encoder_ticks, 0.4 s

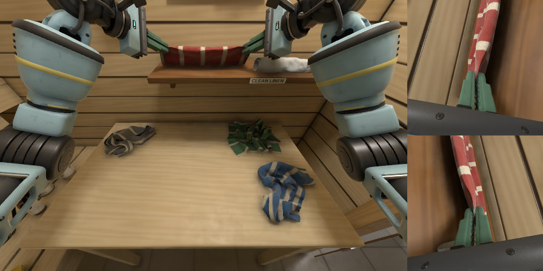R joints 109 19 -26 79 -122 82 -70, 711 -137 1182, 68 55 -49, 59 -1 81, 4. L joints 110 17 -27 78 -123 82 -70, 712 124 1185, 68 -55 -48, -58 0 -82, 4. Torso joints 356. Base. Head 0 42. Camera 215 0 1264, 74 0 -67, 0 -100 0
3291,2261,1747,2941,656,2980,1250,4,3297,2243,1744,2934,643,2977,1247,4,356,0,0,2048,2047,2525

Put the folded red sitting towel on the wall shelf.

3222,2294,1752,3060,644,2972,1289,0,3224,2270,1757,3056,623,2977,1282,0,355,0,0,2048,2046,2525
